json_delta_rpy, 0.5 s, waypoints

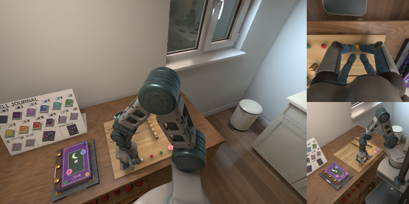R 367 146 60, 0 0 -100, 67 75 0, 23, tips 0 -21 157, 21 0 157, 0 21 157, -21 0 157. Base. Camera 18 137 794, 69 -24 -69, -33 -94 0

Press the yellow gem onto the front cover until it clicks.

{"arm": {"position": {"x": -3.0, "y": -3.9, "z": -10.8}, "rotation": {"roll": 0.1, "pitch": 0.1, "yaw": 0.0}, "thumb": {"thumb_x": 0.0, "thumb_y": 0.6, "thumb_z": 0.1}, "index": {"index_x": -0.7, "index_y": 0.0, "index_z": -0.4}, "middle": {"middle_x": 0.0, "middle_y": -0.1, "middle_z": 0.1}, "ring": {"ring_x": -0.1, "ring_y": 0.0, "ring_z": 0.0}}}
